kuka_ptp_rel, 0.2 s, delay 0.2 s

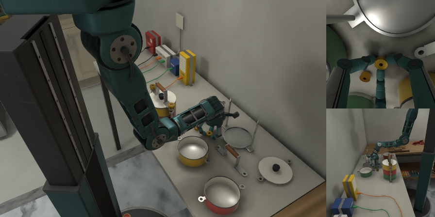R joints -38 7 84 27 -55 148, 357 294 18, -8 9 -99, -43 -90 -5, 26, tips 0 -21 152, 19 11 152, -18 11 152. Torso joints 836. Base. Camera 231 -504 860, -7 75 -66, 100 6 -4

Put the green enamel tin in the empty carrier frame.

PTP_REL {A1 -0.01, A2 -0.07, A3 0.95, A4 -0.27, A5 -0.78, A6 0.49}
GRIP(32.6)
